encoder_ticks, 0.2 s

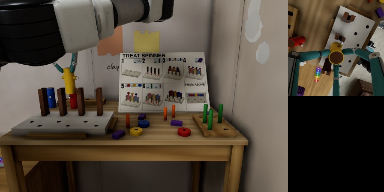R joints 114 39 -85 111 -70 101 78, 414 -83 210, 0 0 -100, -100 7 0, 32, tips 0 -22 198, 20 12 199, -19 11 199. Torso joints 285. Camera -298 -439 287, 97 9 -24, 9 -100 -1
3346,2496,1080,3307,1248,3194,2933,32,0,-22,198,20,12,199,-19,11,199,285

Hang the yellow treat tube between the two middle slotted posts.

3315,2503,1076,3330,1222,3173,2866,17,0,-6,194,-3,-2,189,5,-1,190,285
